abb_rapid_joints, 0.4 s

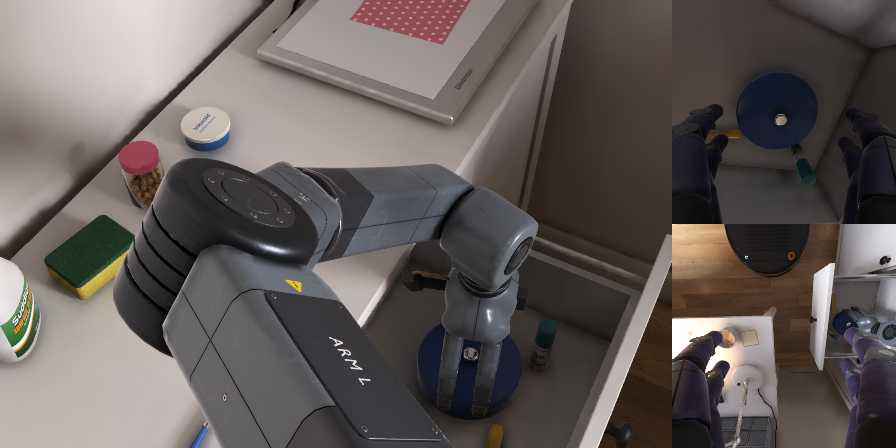R joints 101 18 -82 103 103 -98 -2, 524 104 1112, 0 0 -100, 0 100 0, 151, tips 22 -87 176, 22 87 176, -22 87 176, -22 -87 176. L joints 81 63 -121 74 -88 43 28, 615 460 668, 16 4 -99, 95 26 17, 151, tips 22 87 176, 22 -87 176, -22 -87 176, -22 87 176. Torso joints 626. Camera -13 287 1629, 56 34 -75, 49 -87 -2
T_ROB_R: MoveAbsJ [101.3,17.6,-82.1,103.5,103.4,-98.3,-2.4], vmax, fine, tool0;
T_ROB_R: g_MoveTo 151.3;
T_ROB_R: Set_thumb [22.1,-87.4,176.0];
T_ROB_R: Set_index [22.1,87.2,176.1];
T_ROB_R: Set_middle [-22.1,87.2,176.1];
T_ROB_R: Set_ring [-22.1,-87.2,176.1];
T_ROB_L: MoveAbsJ [81.2,63.1,-120.8,73.8,-88.0,43.1,28.2], vmax, fine, tool0;
T_ROB_L: g_MoveTo 151.3;
T_ROB_L: Set_thumb [21.8,87.3,176.0];
T_ROB_L: Set_index [22.1,-87.3,175.8];
T_ROB_L: Set_middle [-22.1,-87.1,175.5];
T_ROB_L: Set_ring [-22.1,86.9,176.5];
Set_torso [626.3];

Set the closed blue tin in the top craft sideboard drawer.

T_ROB_L: MoveAbsJ [92.3,70.0,-120.7,83.3,-90.9,53.5,30.1], vmax, fine, tool0;
T_ROB_L: Set_thumb [21.8,87.2,176.1];
T_ROB_L: Set_index [22.1,-87.4,175.7];
T_ROB_L: Set_middle [-22.1,-88.0,176.1];
T_ROB_L: Set_ring [-22.1,86.7,176.6];
